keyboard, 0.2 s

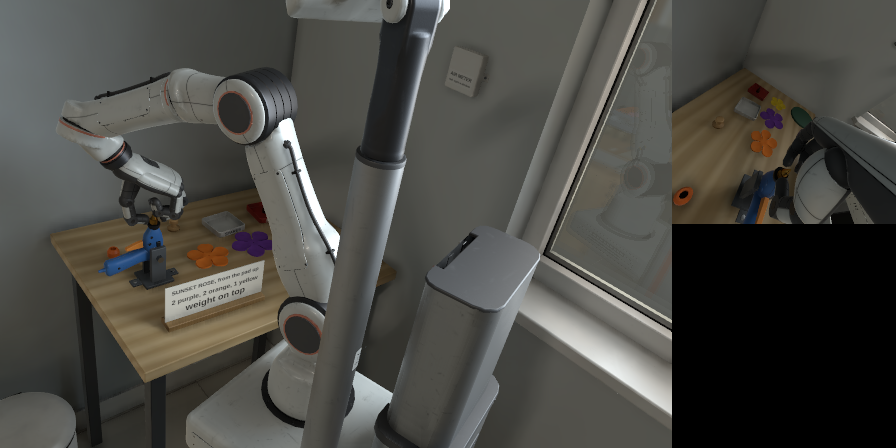R -302 705 1093, 0 100 0, 85 0 52, 10, tips 24 45 154, 25 89 156, 9 62 105, -14 57 90, -31 56 84. Base. Camera 859, 8 50 86, 99 -16 0

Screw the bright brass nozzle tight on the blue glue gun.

> d1 f1 w1 k1 q23 ring 0 0 1
